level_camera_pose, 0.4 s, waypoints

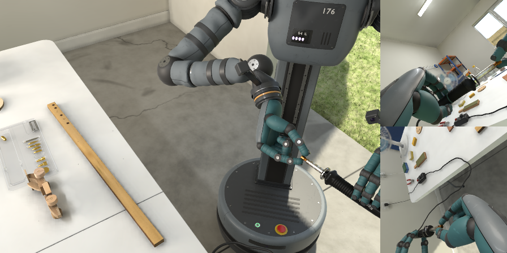R 215 555 532, 64 2 -77, -52 75 -42, 0, tips 15 36 124, 16 57 125, 6 45 63, -10 42 56, -22 42 51. L 303 553 431, -58 57 -58, 46 82 35, 15, tips 15 -30 124, 21 -61 125, 4 -60 126, -12 -59 122, -28 -57 109. Camera 771, 0 67 74, 100 0 0
R554639383564502423448575458000t500500500i500500500m500500500r500500500l500500500 L576638358442557442546582535015t500500500i500500500m500500500r500500500l500500500

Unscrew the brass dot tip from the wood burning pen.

R554639383564502423448575458008t500495500i499506500m500498506r500499506l500498503 L576638358442557442545582536001t501480493i500511497m500506498r500502500
